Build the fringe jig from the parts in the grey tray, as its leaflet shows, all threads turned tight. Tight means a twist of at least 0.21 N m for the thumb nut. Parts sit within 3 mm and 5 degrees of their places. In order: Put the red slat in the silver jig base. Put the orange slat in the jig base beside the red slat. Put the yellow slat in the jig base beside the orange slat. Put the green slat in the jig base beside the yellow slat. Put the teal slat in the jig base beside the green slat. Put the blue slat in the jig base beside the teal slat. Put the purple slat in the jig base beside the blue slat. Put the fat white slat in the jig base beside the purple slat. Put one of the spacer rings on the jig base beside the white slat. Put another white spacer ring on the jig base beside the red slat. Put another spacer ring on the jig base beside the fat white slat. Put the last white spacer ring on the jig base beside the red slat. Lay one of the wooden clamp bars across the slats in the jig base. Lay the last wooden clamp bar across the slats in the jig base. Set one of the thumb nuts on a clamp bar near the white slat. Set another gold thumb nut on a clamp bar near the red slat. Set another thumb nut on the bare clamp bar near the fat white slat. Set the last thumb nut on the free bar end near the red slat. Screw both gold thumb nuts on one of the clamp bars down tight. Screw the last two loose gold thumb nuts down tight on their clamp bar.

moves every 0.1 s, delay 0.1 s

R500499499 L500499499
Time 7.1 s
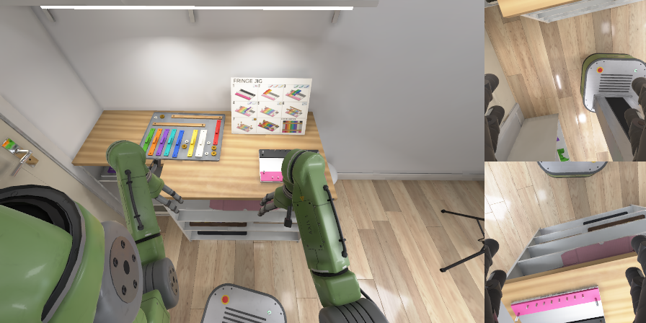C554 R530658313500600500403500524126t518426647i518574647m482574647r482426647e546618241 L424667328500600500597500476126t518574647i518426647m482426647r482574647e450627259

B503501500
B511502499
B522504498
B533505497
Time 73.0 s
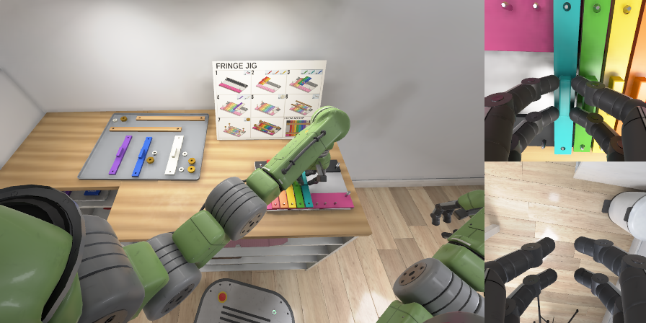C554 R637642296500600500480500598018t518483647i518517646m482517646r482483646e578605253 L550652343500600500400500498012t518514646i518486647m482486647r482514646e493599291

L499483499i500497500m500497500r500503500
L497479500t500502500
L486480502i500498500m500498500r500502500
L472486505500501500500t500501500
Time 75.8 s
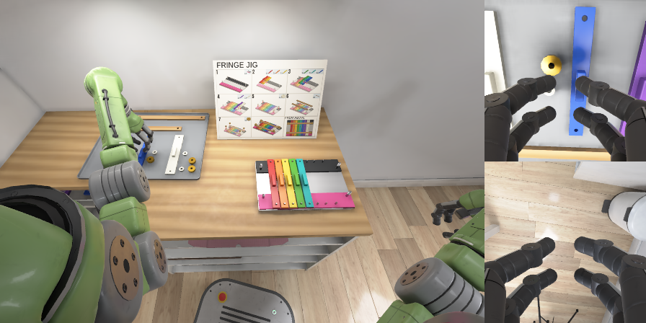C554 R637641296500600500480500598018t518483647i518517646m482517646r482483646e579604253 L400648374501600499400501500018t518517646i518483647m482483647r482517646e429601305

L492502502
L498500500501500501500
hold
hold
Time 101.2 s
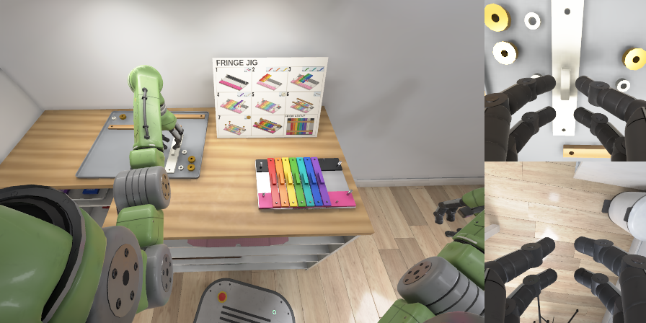C554 R637639296500600500480500598018t518483647i518517646m482517646r482483646e579603253 L430647377500600500400500501019t518517646i518483647m482483646r482517646e443602303

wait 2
L500503499
L499508499
L499515499
L499518499
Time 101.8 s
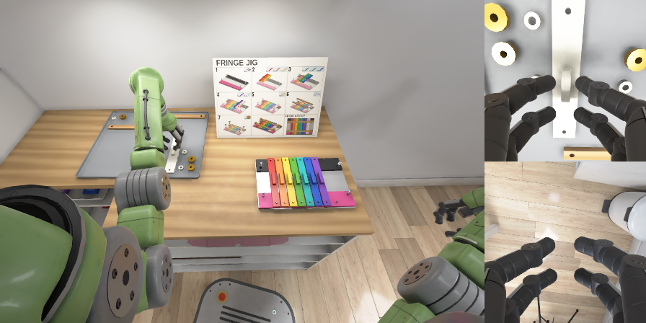C554 R637639296500600500480500598018t518483647i518517646m482517646r482483646e579603253 L430650377500600500400500501019t518517646i518483647m482483646r482517646e443605303

L500515499
L500510499
L500505499
hold
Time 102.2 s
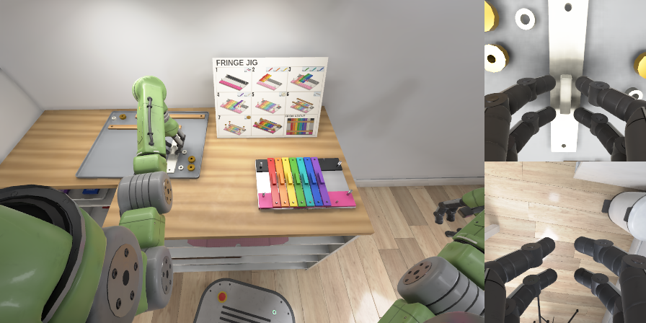C554 R637639296500600500480500598018t518483647i518517646m482517646r482483646e579603253 L430655377500600500400500501019t518517646i518483647m482483646r482517646e443607302

hold
hold
Lt500496500i500505500m500504500r500496500
hold
Lt500496500i500505500m500504500r500496500
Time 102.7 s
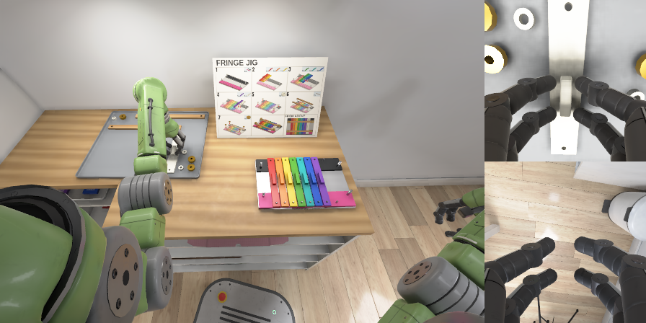C554 R637639296500600500480500598018t518483647i518517646m482517646r482483646e579603253 L430655377500600500400500501012t518514646i518486647m482486646r482514646e443608302

Lt500496500i500505500m500504500r500495500
Lt500496500i500505500m500504500r500495500
Lt500501500i500501500m500502500r500499500
Lt500496498i500507496m500506497r500494497
Lt500492496i500513493m500512494r500488494
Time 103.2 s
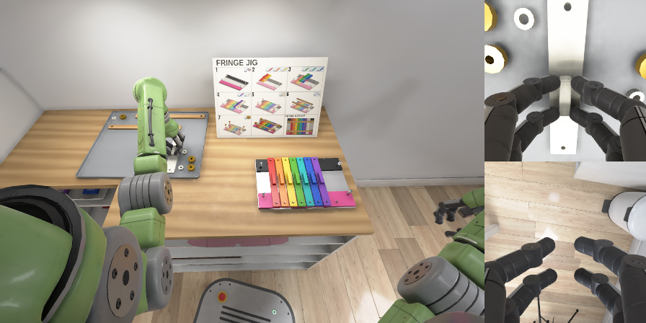C554 R637639296500600500480500598018t518483647i518517646m482517646r482483646e579603253 L430655377500600500400500501010t518513647i518487648m482487647r482513647e443607302

Lt500488495i500517492m500516492r500483492
Lm500515493r500484493
L499494499
L500486499
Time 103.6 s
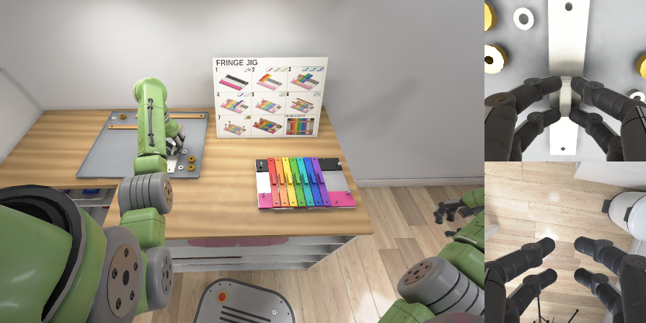C554 R637639296500600500480500598018t518483647i518517646m482517646r482483646e579603253 L430655377500600500400500501007t518512646i518489646m482489646r482512646e443607302

L507474497
L520462493500499500500
L537464488
L553479484
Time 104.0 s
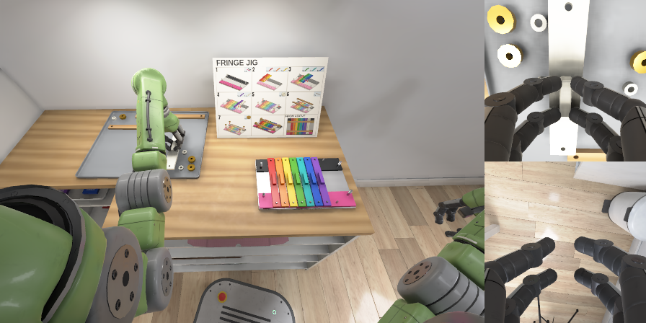C554 R637639296500600500480500598018t518483647i518517646m482517646r482483646e579603253 L438642375500600501400500500007t518512646i518489646m482489646r482512646e446600300

L563494481
L567499480e524501484
L567500480499499499500e523504486
Re501499501 L566500480e523507491
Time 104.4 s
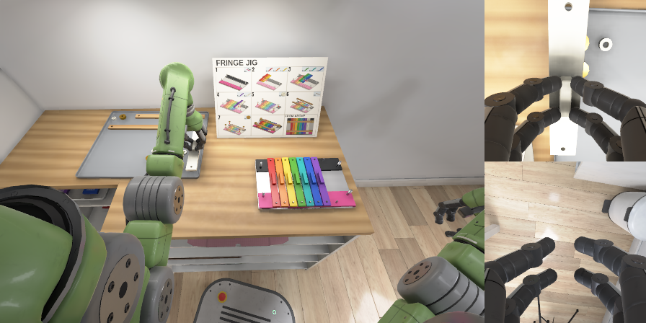C554 R637639296500600500480500598018t518483647i518517646m482517646r482483646e579602253 L460640368499600501400499500007t518512646i518489646m482489646r482512646e456600293

L566500480e522504492
L566500480e523500493
L567499480
L566500480
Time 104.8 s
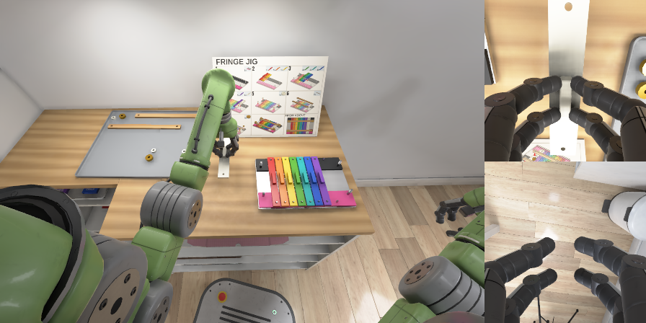C554 R637639296500600500480500598018t518483647i518517646m482517646r482483646e579602253 L491640359499600500400499499007t518512646i518489646m482489646r482512646e465600290

L566500480500499499500
L565500480
L565499480
L565499480
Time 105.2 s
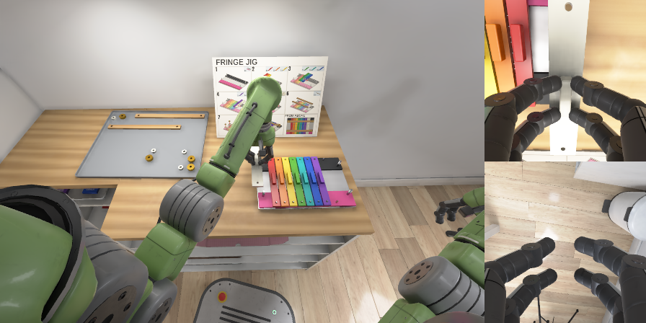C554 R637639296500600500480500598018t518483647i518517646m482517646r482483646e579602253 L519640351499600500400499498007t518512646i518489646m482489646r482512646e476597290

L565499480
L565499480
L565499480
L565500481500499498500
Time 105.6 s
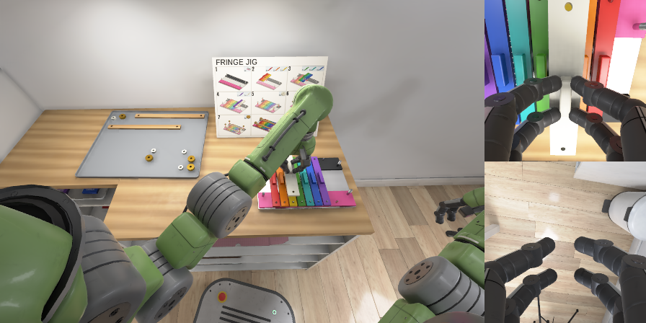C554 R637639296500600500480500598018t518483647i518517646m482517646r482483646e578602253 L543640344499600500400499498007t518512646i518489646m482489646r482512646e491592291

L561502482
L555503483
L543503487501500499500
L528501491
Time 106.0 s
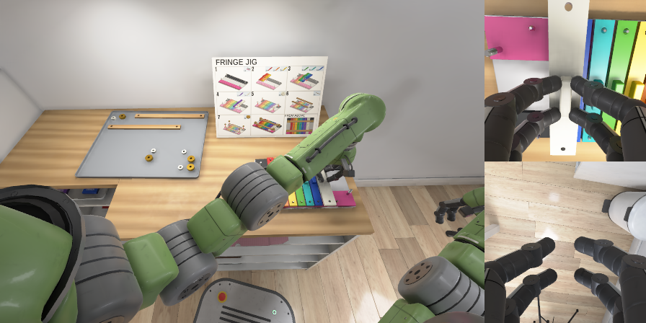C554 R637639296500600500480500598018t518483647i518517646m482517646r482483646e578602253 L567642337499600499400499497007t518512646i518489646m482489646r482512646e506586292

L514501495
Le506513503
Lt500489495i500515494m500514494e503514503
hold
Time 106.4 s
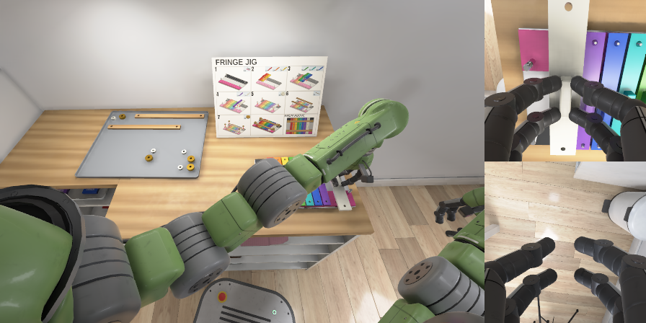C554 R637639296500600500480500598018t518483647i518517646m482517646r482483646e578602253 L573642335500600500400500497007t518512646i518489646m482489646r482512646e509586292

hold
hold
hold
L498498499
hold
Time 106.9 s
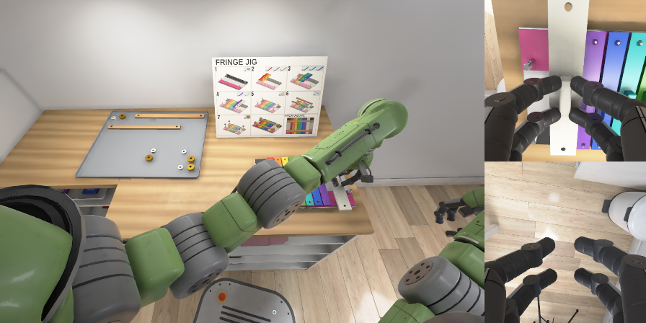C554 R637639296500600500480500598018t518483647i518517646m482517646r482483646e578602253 L573642335500600500400500497007t518512646i518489646m482489646r482511646e509586292

hold
hold
L498500502
L498501506
L498502511499500500500
